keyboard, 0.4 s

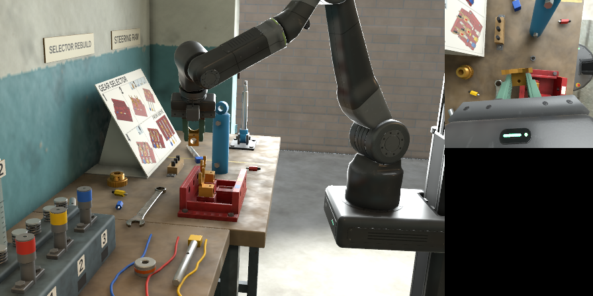R -66 325 1296, 0 93 37, 100 0 1, 28. Base. Camera 477, 1 27 96, 100 -3 0

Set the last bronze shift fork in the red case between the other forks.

> d34 r6 s35 q27 x28
